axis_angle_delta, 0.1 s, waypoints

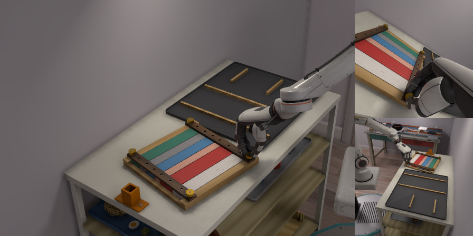R 469 162 67, 4 0 -100, 87 -49 4, 9, tips 20 50 177, 33 81 178, 9 81 178, -14 57 93, -30 55 84. Base. Camera 140 1529 1132, 33 -77 -55, -93 -36 -4

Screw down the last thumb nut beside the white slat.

position: 0.2 0.0 -0.6; rotation: -0.02 0.01 -1.00 27.4; gripper: 0.0; thumb: 0.5 0.8 -0.1; index: 0.0 0.0 0.1; middle: 0.0 -0.2 -0.1; ring: 0.0 0.0 0.0; little: 0.0 0.0 0.0
base: 0.0 0.0 0.0
